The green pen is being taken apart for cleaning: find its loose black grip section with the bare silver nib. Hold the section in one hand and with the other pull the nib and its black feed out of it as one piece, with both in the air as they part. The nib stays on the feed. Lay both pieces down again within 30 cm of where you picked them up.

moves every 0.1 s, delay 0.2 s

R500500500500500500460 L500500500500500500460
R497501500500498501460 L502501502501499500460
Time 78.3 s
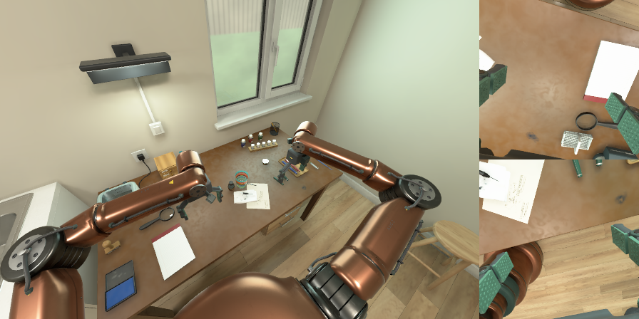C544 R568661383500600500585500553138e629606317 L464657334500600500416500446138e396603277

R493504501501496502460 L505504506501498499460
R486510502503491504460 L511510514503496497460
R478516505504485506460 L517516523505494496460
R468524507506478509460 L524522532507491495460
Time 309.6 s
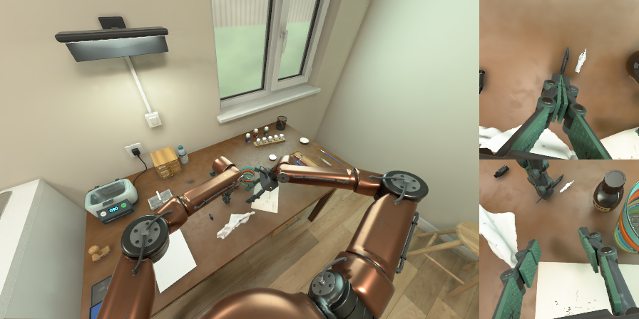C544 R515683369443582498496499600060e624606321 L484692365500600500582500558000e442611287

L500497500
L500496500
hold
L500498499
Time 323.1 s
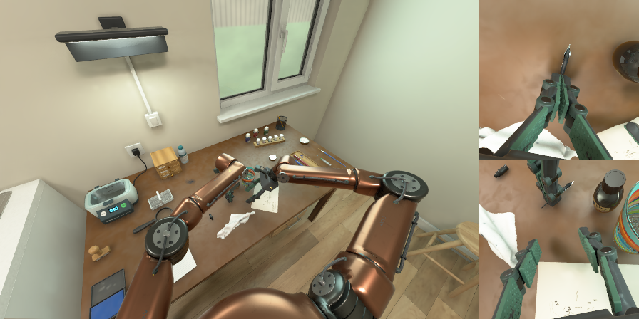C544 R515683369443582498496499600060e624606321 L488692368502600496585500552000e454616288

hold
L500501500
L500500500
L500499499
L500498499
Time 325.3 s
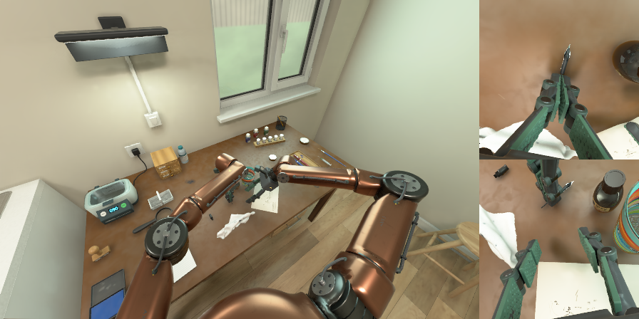C544 R515683369443582498496499600060e624606321 L488692368502600496585500552000e454616288

hold
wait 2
L500500499500500500508
L500498499
L500494499
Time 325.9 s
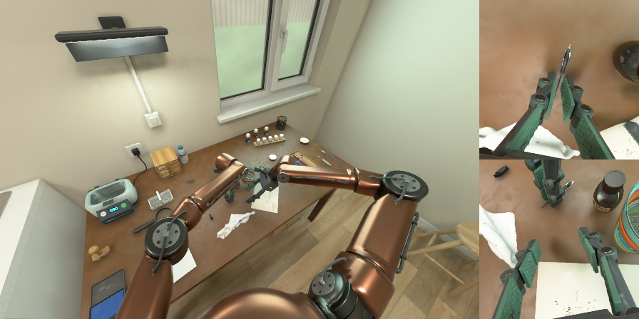C544 R515683369443582498496499600060e624606321 L488692368502600496585500552011e454616288

L500489499
L498481499e495487499
L495476497500499500500e490481499
L488473491500498500500
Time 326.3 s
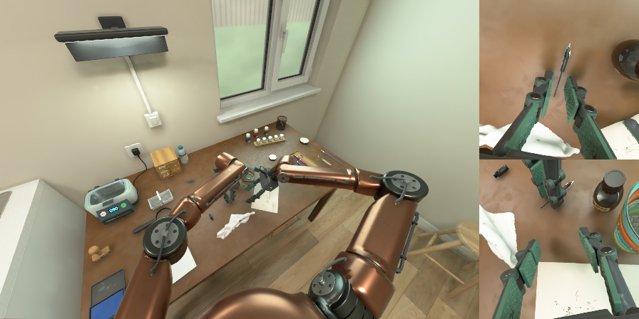C544 R515683368443582498496499600060e624606321 L488689368502600496585500552019e453614288

L479473484500497500540
L466476475500495500500
L457479467501493500500e428475484
L451482462500492500500e427475477
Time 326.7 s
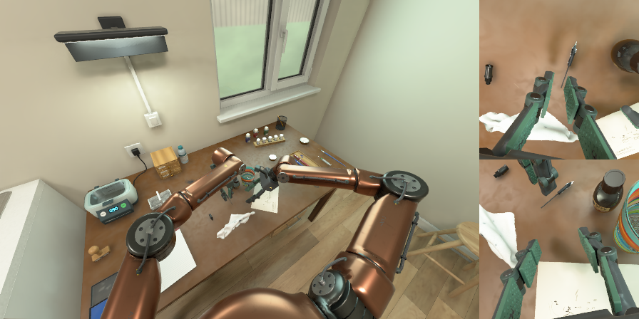C544 R515683368443582498496499600060e624606321 L483680364502600497584500554023e439605286

L450483461500492500500e433477473
L450482461500491500500e440479471
L450482461500491500500e444480467
L449482461499491500500e448482464
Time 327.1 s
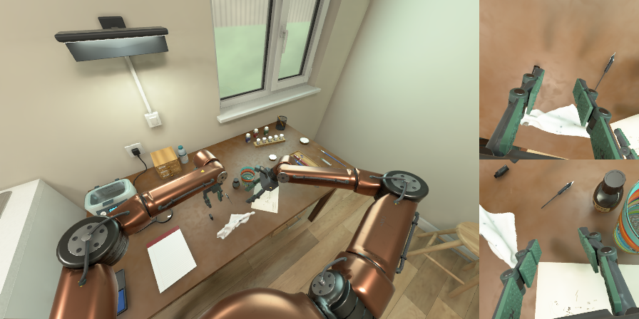C544 R515683369443582498496499600060e625606321 L466674352502600499578500562057e413596276

L449482461499492501500e453482462
L450483461499492501500e455485459
L450483462500492501500e459485458
L451483463500491500500e462486456
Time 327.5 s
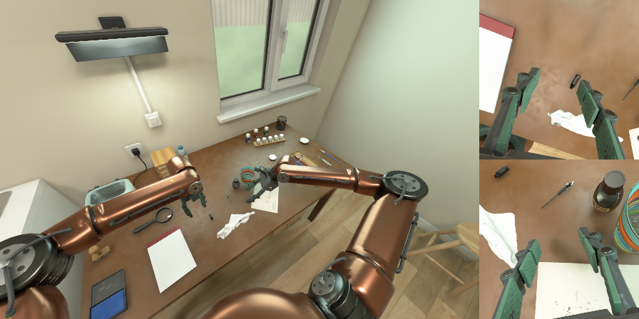C544 R515683369443582498496499600060e625606321 L448667337501600500571499570059e395590262

L454484465500492500500
L464487472499494501500
L475491480499496501500
L487496490
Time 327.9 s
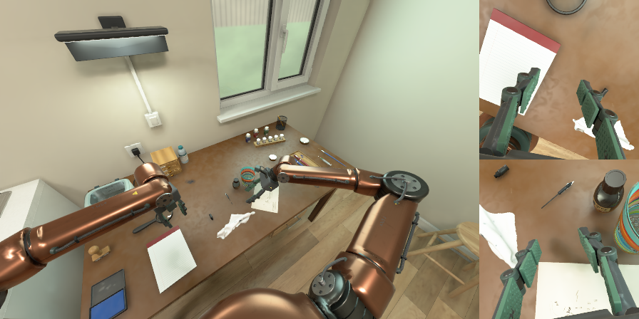C544 R515683368443582498496499600060e625606321 L431661324501600501563498577059e382585247

hold
hold
hold
R497499494501497497486
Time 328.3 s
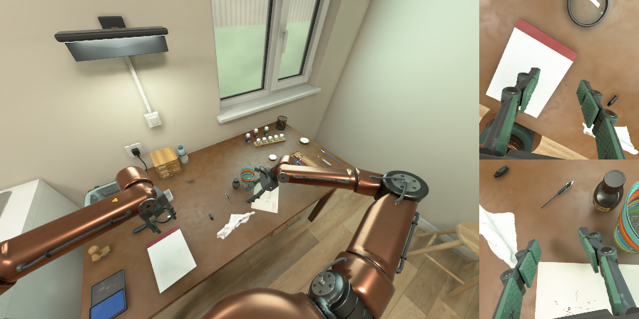C544 R515683368443582498496499600060e625606321 L426660320500600501561499579059e380585244

R493499487502494493500
R487499476504489488500
R483500468505485485500
R481499464505482482500
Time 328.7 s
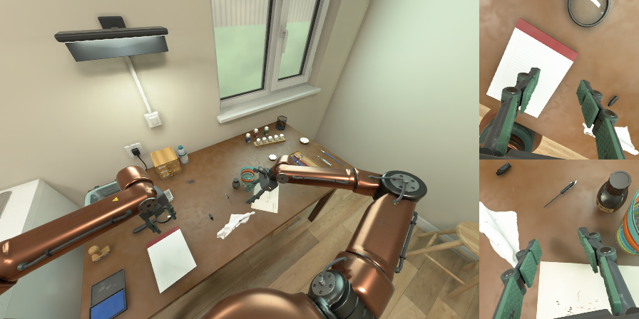C544 R513683366447585497491498600053e623608323 L426660321500600500561500579059e380585244

R481498464505482481500
R481498464506482481500
R480498464506482482500
R481499465506483482500
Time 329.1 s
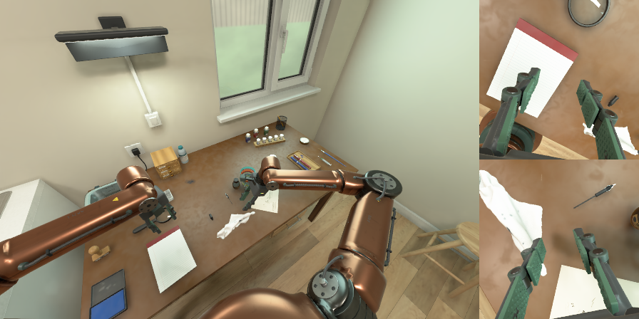C544 R507682353468595493469496595046e612618333 L426660321500600500561500579059e380585244

R483501468505485484500
R487508476503489488500
R490514483501493493500
R493519490
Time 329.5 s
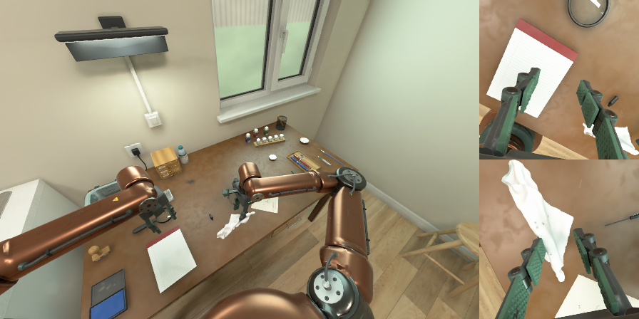C544 R500682341490599497450498586046e595625343 L426660321500600500561500579059e380585244

R495520493
R496518495
R497513497500500500460
R499507498500500500460
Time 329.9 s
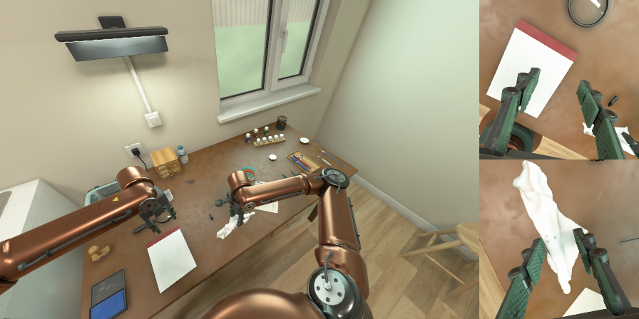C544 R498689337495600496446500584046e590630345 L426660321500600500561500579059e380585244

R500502499500500500490
R501500499500500500490
R500500500500500500490
R500500500500500500490
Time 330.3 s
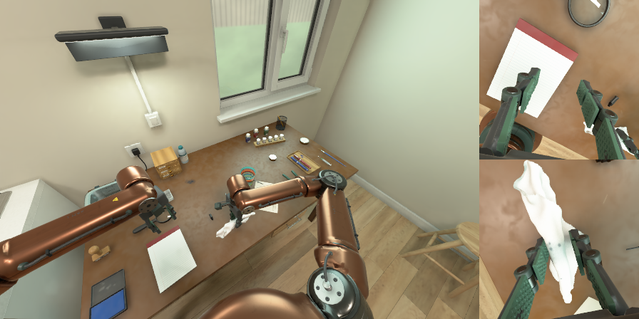C544 R497691337495600497446500584031e590631345 L426660321500600500561500579059e380585244

R500500500500500500490
R500500499500500500490
R500500500500500500490
R500500500500500501493
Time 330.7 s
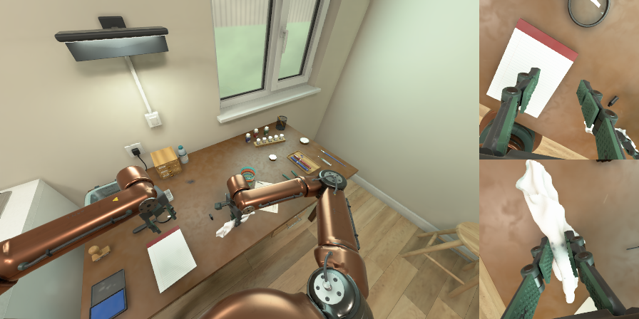C544 R497691337495600497446500584017e590631345 L426660321500600500561500579059e380585244

R500500500500500501495
hold
hold
hold
